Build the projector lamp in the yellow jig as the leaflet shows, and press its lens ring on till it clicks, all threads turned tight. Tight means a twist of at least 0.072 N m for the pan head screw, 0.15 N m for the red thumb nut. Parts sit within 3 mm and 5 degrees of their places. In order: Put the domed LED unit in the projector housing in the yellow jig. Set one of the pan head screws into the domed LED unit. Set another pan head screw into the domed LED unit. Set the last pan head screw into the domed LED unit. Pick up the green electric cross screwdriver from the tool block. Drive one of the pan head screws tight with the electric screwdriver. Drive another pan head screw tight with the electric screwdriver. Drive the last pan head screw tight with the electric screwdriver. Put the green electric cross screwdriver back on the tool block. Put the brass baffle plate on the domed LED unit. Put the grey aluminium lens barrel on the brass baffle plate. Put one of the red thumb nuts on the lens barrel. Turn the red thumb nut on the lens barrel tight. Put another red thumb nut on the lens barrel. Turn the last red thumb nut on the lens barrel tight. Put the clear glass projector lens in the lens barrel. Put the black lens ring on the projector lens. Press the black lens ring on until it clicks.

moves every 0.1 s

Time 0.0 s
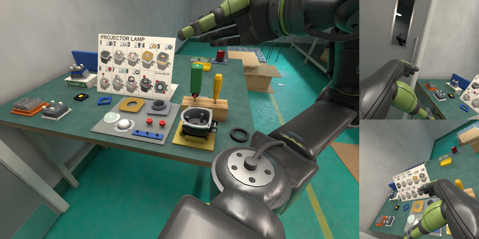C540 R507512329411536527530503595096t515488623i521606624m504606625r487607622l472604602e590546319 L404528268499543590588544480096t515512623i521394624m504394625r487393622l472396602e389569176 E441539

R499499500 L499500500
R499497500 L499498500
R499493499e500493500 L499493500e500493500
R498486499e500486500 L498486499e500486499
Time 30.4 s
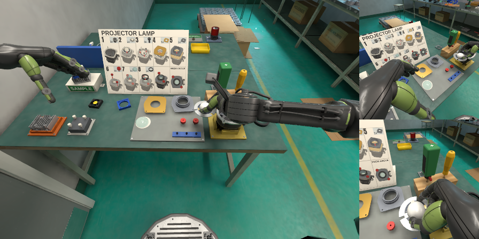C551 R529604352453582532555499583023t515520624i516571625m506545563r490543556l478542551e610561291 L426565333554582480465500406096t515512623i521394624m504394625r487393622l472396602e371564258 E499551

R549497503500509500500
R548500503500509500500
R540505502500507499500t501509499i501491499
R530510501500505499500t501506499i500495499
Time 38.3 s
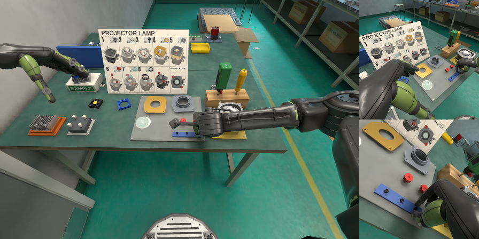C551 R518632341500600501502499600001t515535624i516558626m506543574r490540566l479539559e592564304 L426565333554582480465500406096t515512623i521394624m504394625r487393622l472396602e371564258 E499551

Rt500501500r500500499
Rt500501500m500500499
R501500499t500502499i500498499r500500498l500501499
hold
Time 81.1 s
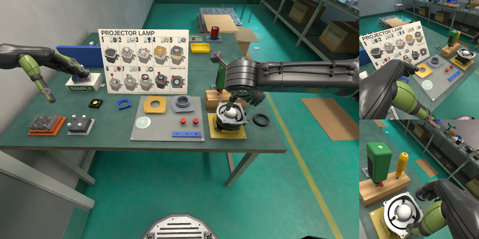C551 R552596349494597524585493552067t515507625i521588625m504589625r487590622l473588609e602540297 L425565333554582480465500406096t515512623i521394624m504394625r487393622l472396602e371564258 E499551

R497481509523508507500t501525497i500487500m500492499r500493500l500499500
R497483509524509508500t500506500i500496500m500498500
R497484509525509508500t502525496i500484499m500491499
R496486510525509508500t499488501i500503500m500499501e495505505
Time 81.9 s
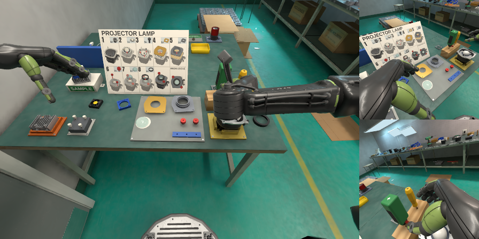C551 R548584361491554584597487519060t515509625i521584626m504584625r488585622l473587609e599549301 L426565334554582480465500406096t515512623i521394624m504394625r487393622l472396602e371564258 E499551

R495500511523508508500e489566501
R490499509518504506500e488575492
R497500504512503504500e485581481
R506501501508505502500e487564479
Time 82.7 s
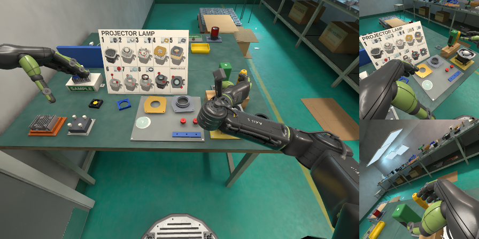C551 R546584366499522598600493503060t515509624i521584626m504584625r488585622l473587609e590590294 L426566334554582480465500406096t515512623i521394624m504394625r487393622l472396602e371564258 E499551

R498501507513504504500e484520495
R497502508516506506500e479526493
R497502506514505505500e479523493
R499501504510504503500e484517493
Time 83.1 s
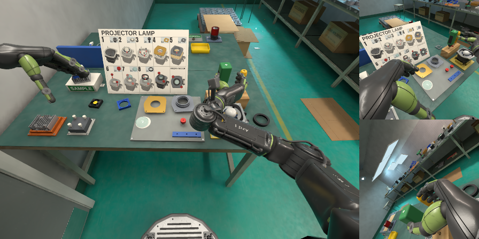C551 R545584370505503600600500495060t515509624i521584626m504584625r488585622l473587609e583599292 L426565333554582480465500406096t515512623i521394624m504394625r487393622l472396602e371564258 E499551

R500500501505502501500
hold
hold
R502499501
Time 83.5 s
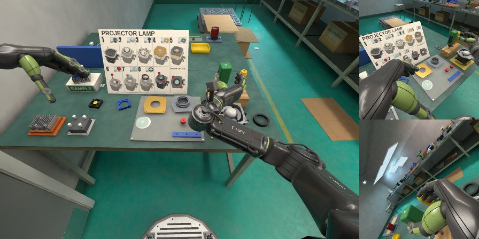C551 R545584370506500600600500494060t515509624i521584626m504584625r488585622l473587609e581601291 L426566333554582480465500406096t515512623i521394624m504394625r487393622l472396602e371564258 E499551

R502502507e495504498
R502505514e490509496
R502508522e485511496
R502510529501499500500e480511497
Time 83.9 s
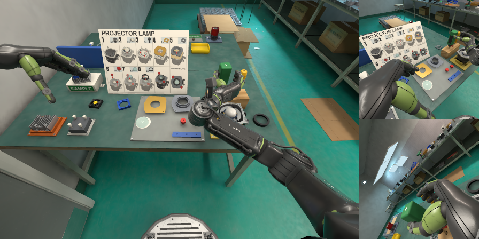C551 R546587378506500600600500494060t515509624i521584626m504584625r488585622l473587609e577604290 L426566334554582480465500406096t515512623i521394624m504394625r487393622l472396602e371564258 E499551

R502509533e477509499
R502507532e476505502
R502504527e482500506
R502502520
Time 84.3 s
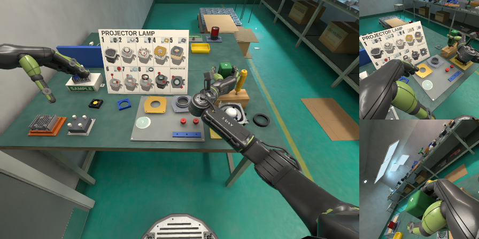C551 R546590391505499600600500495060t515509624i521584626m504584625r488585622l473587609e568606290 L426565333554582480465500406096t515512623i521394624m504394625r487393622l472396602e371564258 E499551

R502500514
R501499510
R501499505
hold
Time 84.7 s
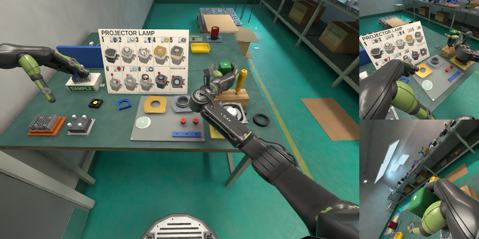C551 R546590395505499600600500495060t515509624i521584626m504584625r488585622l473587609e566604293 L426565333554582480465500406096t515512623i521394624m504394625r487393622l472396602e371564258 E499551

hold
hold
Rt500506500i500495500m500495500r500495500l500496500
hold
Rt500506500i500495500m500495500r500495500l500496500
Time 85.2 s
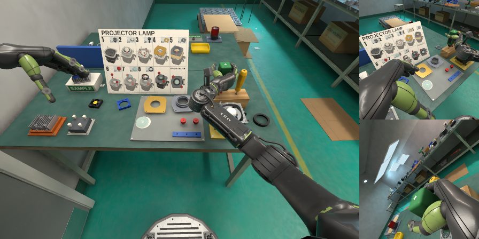C551 R546590395505499600600500495051t515514624i521580626m504580625r488581622l473583609e566604293 L426565333554582480465500406096t515512623i521394624m504394625r487393622l472396602e371564258 E499551

Rt500504500i500495500m500495500r500495500l500496500
Rt500504500i500495500r500495500l500496500
Rt500504500i500495500m500495500r500494500l500496500
Rt500504500i500494500m500496500r500494500l500496500
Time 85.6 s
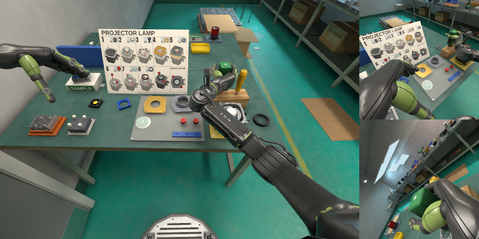C551 R546590395505499600600500495041t515518624i521574626m504575625r488575622l473578609e566604293 L426565333554582480465500406096t515512623i521394624m504394625r487393622l472396602e371564258 E499551

Rt500504500i500494500m500496500r500494499l500496500
Rt500504500i500494500m500496500r500494499l500496500
Rt500504500i500494500m500496500r500494500l500500499
Rt500504500i500494500m500496500l500502500
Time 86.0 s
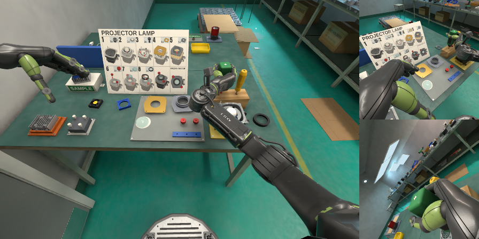C551 R546590395505499600600500495030t515523625i521566626m504570625r488567622l473575609e566604293 L426565333554582480465500406096t515512623i521394624m504394625r487393622l472396602e371564258 E499551

Rt500505500i500494500m500496500r500496500
Rt500505500i500494500m500496501r500495500
Rt500505500i500494500m500496501r500495500
Rt500499500i500499500m500495500r500495500
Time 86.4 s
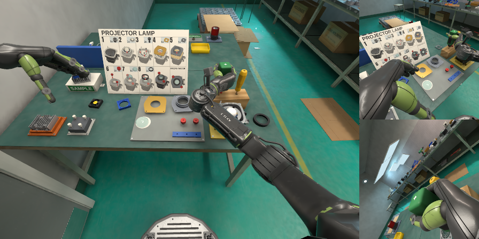C551 R546590395505499600600500495024t515525625i521562626m504565626r488562622l472577609e566604293 L426565333554582480465500406096t515512623i521394624m504394625r487393622l472396602e371564258 E499551

Rm500494499r500495500
Rm500494499r500495500
Rm500495500r500495500
Rm500496500r500499500
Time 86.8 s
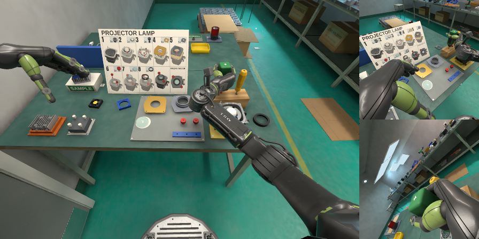C551 R546590395505499600600500495022t515523625i521562626m504558625r487557622l472577609e566604293 L426565333554582480465500406096t515512623i521394624m504394625r487393622l472396602e371564258 E499551

Rm500496500
Rm500495500
Rm500495500
Rm500495500
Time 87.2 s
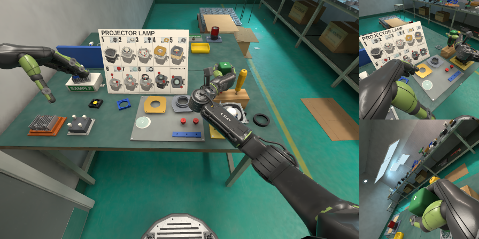C551 R546590395505499600600500495019t515523625i521562626m504553625r487558622l472577609e566604293 L426565333554582480465500406096t515512623i521394624m504394625r487393622l472396602e371564258 E499551

Rt501515497i500491498m500499499r500497499
Rt502528492i499485495m500497497r500496498l500499500
Rt504536486i499481492m500494495r501495498
R502495499t503532488m500493496r501495498l500498500
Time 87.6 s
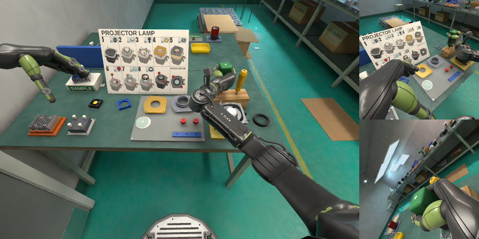C551 R546590395505499600600500495009t516531623i521558624m504551623r488557621l472577609e566604293 L426565333554582480465500406096t515512623i521394624m504394625r487393622l472396602e371564258 E499551

R502488499t503529489l500498500
R501476499500500500500t502527490i499484494l500497500
R501467499m501495498
R501460499e501486511
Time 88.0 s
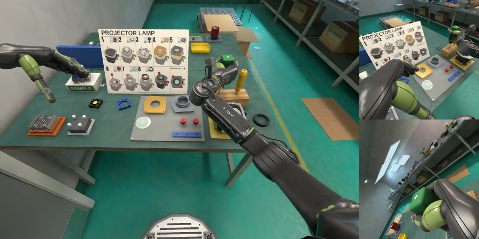C551 R546580395505500600600500495009t516530623i521558624m504551623r488556621l472575609e566603294 L426565333554582480465500406096t515512623i521394624m504394625r487393622l472396602e371564258 E499551

R501456499e501484512
R502456498500499500500m500496498l501498500e501485511
R503459495499498500500e504487509
R507468486500493500500
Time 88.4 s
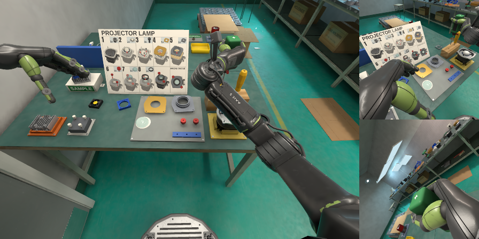C551 R547562393502500600600500498009t516530623i521558624m504551623r488556621l473574609e568597298 L426566333554582480465500406096t515512623i521394624m504394625r487393622l472396602e371564257 E499551

R512483472500485500500
R517495462500480500500e553514469
R518498458500478500500e558510463
R516500460500478500500e557504460
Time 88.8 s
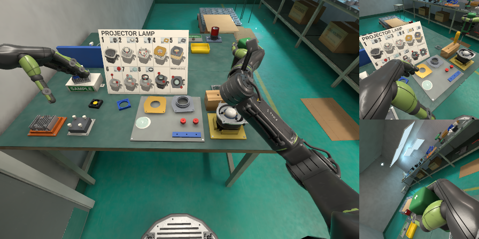C551 R552560378473500596596500527009t516530623i521558624m504551623r488556621l473574609e587601287 L426565333554582480465500406096t515512623i521394624m504394625r487393622l472396602e370564258 E499551

R513503464500479500500e554498458
R509507473500485500500e540496465
R505512486500493500500e520500478
R501512496e506503490
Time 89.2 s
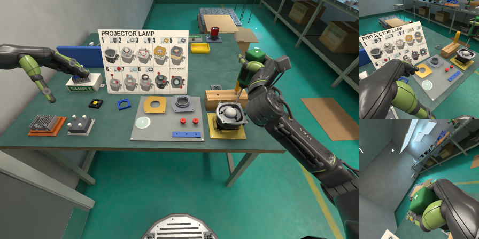C551 R554565369457500590590499543009t516530623i521558624m504551623r488556621l473574609e603600273 L425565334554582480465500406096t515512623i521394624m504394625r487393622l472396602e370564258 E499551

hold
R500500500500500500500
hold
Rt501528489m500497499r500495498
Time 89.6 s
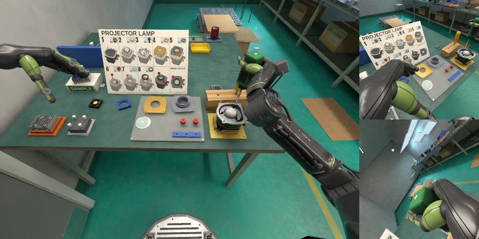C551 R554566369456500590590499544009t516530623i521558624m504551623r488556621l473574609e604601272 L425566334554582480465500406096t515512623i521394624m504394625r487393622l472396602e371564258 E499551

R501499498
R500500498
R499501498
R498502497
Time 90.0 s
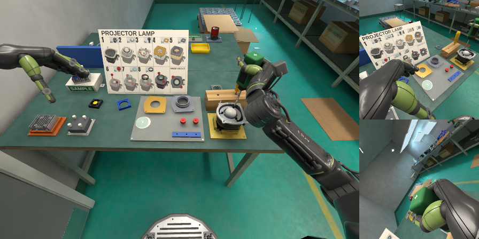C551 R553566369457500590590499543009t516530622i521558624m504551623r487555621l472574609e603601272 L425566334554582480465500406096t515512623i521394624m504394625r487393622l472396602e370564258 E499551

R499502497
R499502498
R500502498
R500503499e496506497
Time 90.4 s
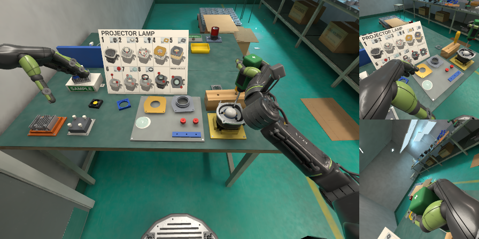C551 R553568368457500590590499543009t516530622i521558624m504551623r487555621l472574609e603602271 L425566334554582480465500406096t515512623i521394624m504394625r487393622l472396602e370564258 E499551

R501502499t500527490i499485495e496506497
hold
hold
R501502499
R501503499
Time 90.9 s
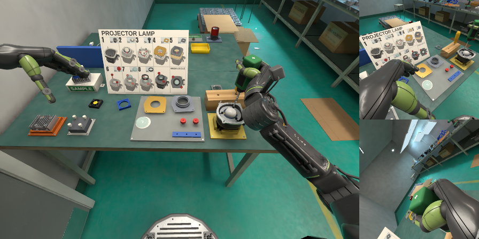C551 R553568368457499590590499543010t516530622i520559624m504551623r487555621l472574609e602604271 L425566334554582480465500406096t515512623i521394624m504394625r487393622l472396602e371564258 E499551

R501504499
R501505499
hold
hold
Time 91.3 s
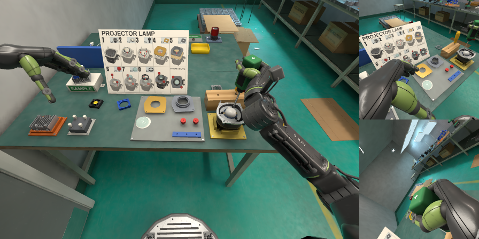C551 R553568368456499590590499544010t516530622i521559624m504551623r487555621l472573609e602604271 L425566334554582480465500406096t515512623i521394624m504394625r487393622l472396602e371564259 E499551

hold
hold
hold
Rt499527491
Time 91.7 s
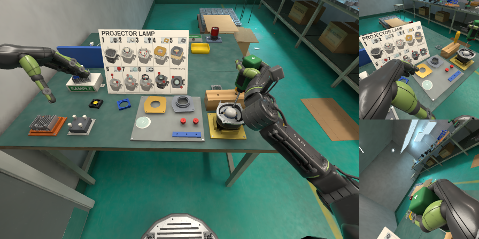C551 R553568368456499590590499544010t516530622i521559624m504551623r487555621l472573609e602604271 L426566334554582480465500406096t515512623i521394624m504394625r487393622l472396602e371564258 E499551

hold
R501505499
hold
hold
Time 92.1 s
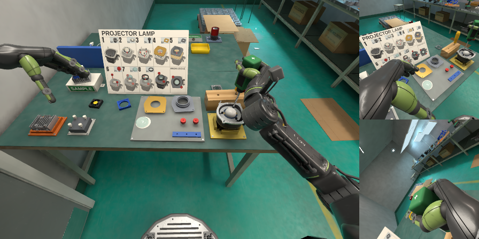C551 R553569368456499590590499544010t516530623i521558624m504551623r487555621l473573609e602604271 L426566334554582480465500406096t515512623i521394624m504394625r487393622l472396602e371564258 E499551

Rm500498499
hold
hold
R502505499
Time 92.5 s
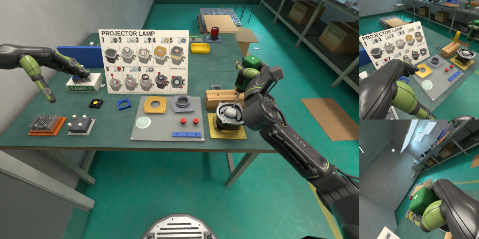C551 R553569368456499590590499544010t516530623i521558624m504551623r487555621l473573609e602604271 L426566334554582480465500406096t515512623i521394624m504394625r487393622l472396602e371564258 E499551

hold
hold
hold
Rt498527490
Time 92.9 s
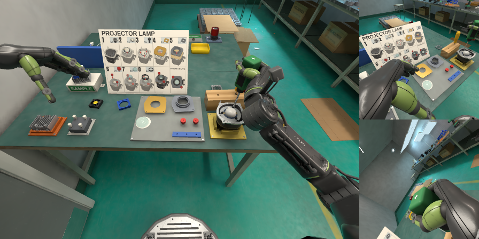C551 R553569368456499590590499544010t516530623i521558624m504551623r487555621l473573609e602604271 L426566334554582480465500406096t515512623i521394624m504394625r487393622l472396602e371564258 E499551

R501505500
hold
hold
R502505499
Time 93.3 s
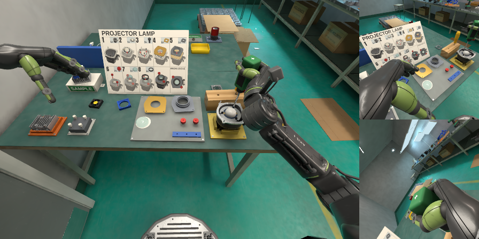C551 R552569369456499590590499544010t515530623i521558624m504551623r487555621l473573609e602604271 L426566334554582480465500406096t515512623i521394624m504394625r487393622l472396602e371564258 E499551

hold
R502505499
hold
hold
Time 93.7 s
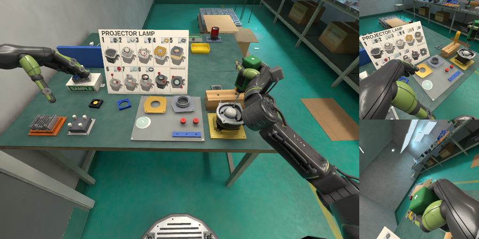C551 R553569368456499590590499544010t515530623i521558624m504551623r487555621l473573609e602604271 L426566334554582480465500406096t515512623i521394624m504394625r487393622l472396602e371564258 E499551

hold
hold
R502505499
Rt497526491m501498500
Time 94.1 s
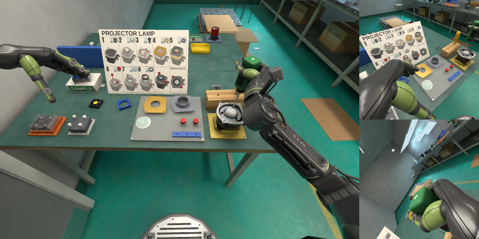C551 R553569368456499590590499544010t515530623i521558624m504551623r487555621l473573609e602604270 L426566334554582480465500406096t515512623i521394624m504394625r487393622l472396602e371564258 E499551

hold
hold
hold
R501505500
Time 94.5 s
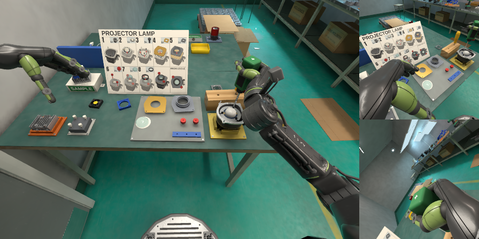C551 R553569368456499590590499544010t515530623i521558624m505551624r487555621l473573609e602604270 L426566334554582480465500406096t515512623i521394624m504394625r487393622l472396602e371564258 E499551

hold
R502505499
hold
R502505499
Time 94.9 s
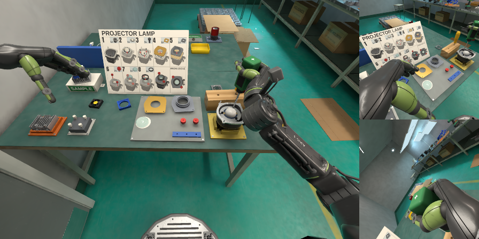C551 R553569368456499590590499544010t515530623i521558624m505551624r487555621l473573609e602604270 L426566334554582480465500406096t515512623i521394624m504394625r487393622l472396602e371564258 E499551

hold
hold
hold
hold
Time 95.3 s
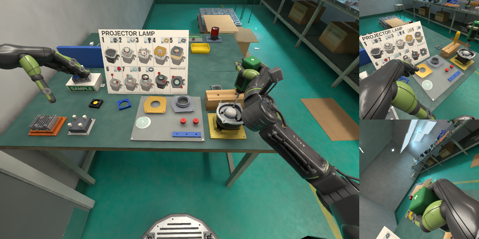C551 R552570368456499590590499544010t515530623i521558624m505551624r487555621l473573609e602605270 L426566334554582480465500406096t515512623i521394624m504394625r487393622l472396602e371564258 E499551

hold
hold
hold
hold
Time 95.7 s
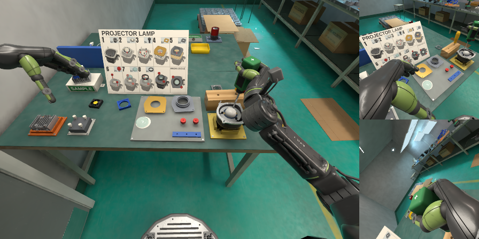C551 R552570368456499590590499544010t515530623i521558624m505551624r487555621l473573609e602605270 L426566334554582480465500406096t515512623i521394624m504394625r487393622l472396602e371564258 E499551

hold
hold
hold
hold
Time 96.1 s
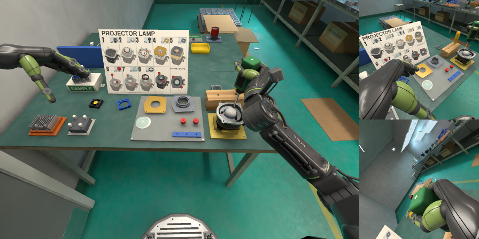C551 R552570368455499589589499545010t515530623i521558624m505551624r487555621l473574609e602604270 L426566334554582480465500406096t515512623i521394624m504394625r487393622l472396602e371564258 E499551

hold
hold
hold
hold
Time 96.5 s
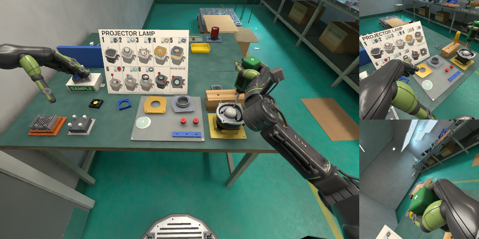C551 R552570368455499589589499545010t515530623i520558624m505551624r487555621l473574609e603604270 L426566334554582480465500406096t515512623i521394624m504394625r487393622l472396602e371564258 E499551

hold
hold
hold
hold
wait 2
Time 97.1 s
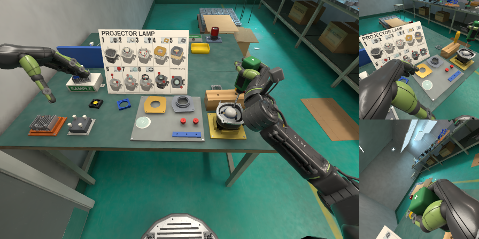C551 R552570368456499590590499544010t515530623i521558624m505551624r487555621l473574609e602604270 L426566334554582480465500406096t515512623i521394624m504394625r487393622l472396602e371564258 E499551

Rt499526492i500486495r501497499l500499500
R502502500
R502500499499501500500
R502498499499499500500
R501498499500497500500
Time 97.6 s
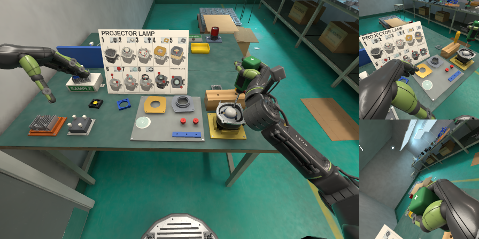C551 R552570368454500589589500546010t515529623i522558624m505551624r488556621l472574609e603604270 L425566334554582480465500406096t515512623i521394624m504394625r487393622l472396602e371564258 E499551

R501497499501496500500
R501497498501495500500e504500494
R501497498500496499500
R501496498500497499500e500502496
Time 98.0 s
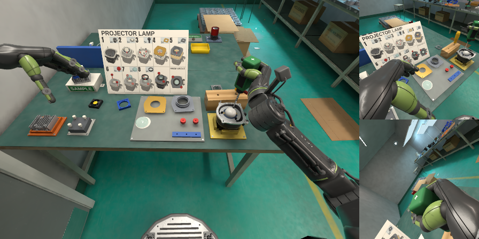C551 R552569368449500586586500551010t514529623i522558624m505551624r488556621l472574609e604603268 L425566334554582480465500406096t515512623i521394624m504394625r487393622l472396602e370564258 E499551

R501494499e501501499
R500493499e502500501
R501487498
R501483496t501527491i499487495m500497498
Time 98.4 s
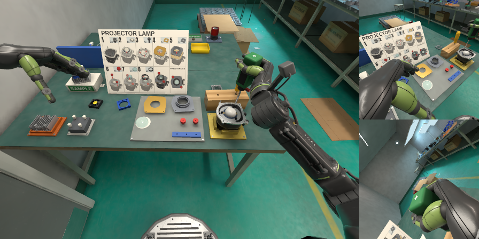C551 R552565368448500585585500552011t514529623i522558624m505551624r488556621l472574609e604603268 L425565334554582480465500406096t515512623i521394624m504394625r487393622l472396602e370564258 E499551

R501486486500502500500
R502491475500505500500
R502496469500506500500e500505493
R501498470500506500500e500505492
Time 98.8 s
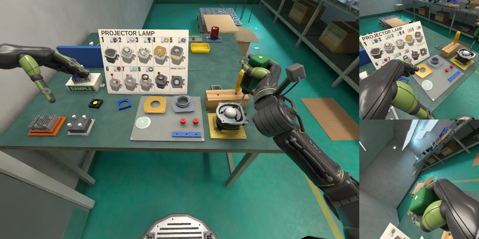C551 R553562358454500589589500546010t514529623i522557624m505551624r488556621l472574609e604604267 L425565333554582480465500406096t515512623i521394624m504394625r487393622l472396602e370564258 E499551

R501505479500504500500e499506491
R501510489500502500500e499506490
R501509496e500504493
Rt502527491i499488496m500498499e500501498
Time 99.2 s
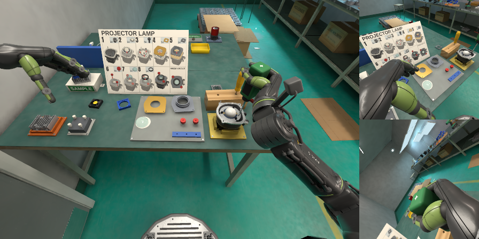C551 R553566354456500590590500544010t514529623i522557624m505551624r488556621l472574609e604606263 L425565334554582480465500406096t515512623i521394624m504394625r487393622l472396602e371564258 E499551

hold
hold
R499500498
R498501497
R498502497
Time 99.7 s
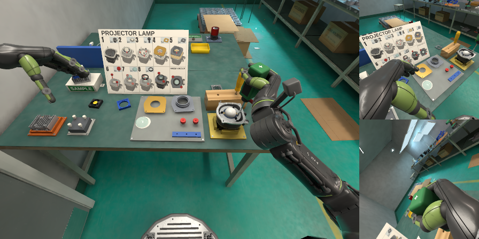C551 R552566353456500590590500544010t514529623i522558624m505551624r488556621l472574609e604607263 L425565334554582480465500406096t515512623i521394624m504394625r487393622l472396602e371564258 E499551

R499503498
R500504498
R500503498
R500501499t503527492l501498500
